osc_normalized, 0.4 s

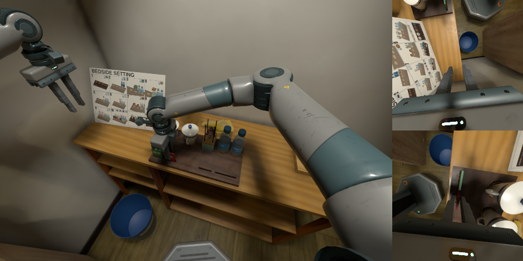R 528 89 67, 0 0 -100, 93 -36 0, 18. L 632 417 277, 0 0 -100, -93 36 0, 30. Base. Camera 135 -3 653, 67 -5 -74, -7 -100 0

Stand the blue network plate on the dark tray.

[-0.002, 0.001, 0.067, -0.003, 0.004, 0.001, 0.62, 0.000, 0.000, 0.000, 0.000, 0.000, 0.000, 0.54, 0.000, 0.000, 0.000]
